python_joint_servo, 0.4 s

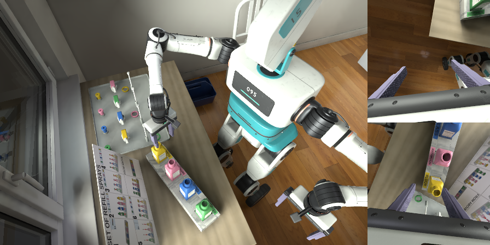R joints 108 36 -106 99 -77 82 145, 470 -156 212, 1 0 -100, 100 8 1, 76. L joints 114 94 -96 126 -80 106 -147, 300 410 253, 0 0 -100, 0 -100 0, 128. Torso joints 344. Base. Camera 717 356 1168, -32 -46 -83, -80 60 -2
right.servo_j([1.881, 0.621, -1.850, 1.720, -1.338, 1.436, 2.539])
right.gripper.move(0.076)
left.servo_j([1.997, 1.641, -1.672, 2.198, -1.398, 1.848, -2.559])
left.gripper.move(0.128)
torso.move(0.344)
base.move(0.000, 0.000, 0.000)

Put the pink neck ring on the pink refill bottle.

right.servo_j([1.932, 0.901, -1.910, 1.812, -1.368, 1.470, 2.410])
left.servo_j([1.996, 1.641, -1.674, 2.200, -1.401, 1.846, -2.557])
torso.move(0.345)
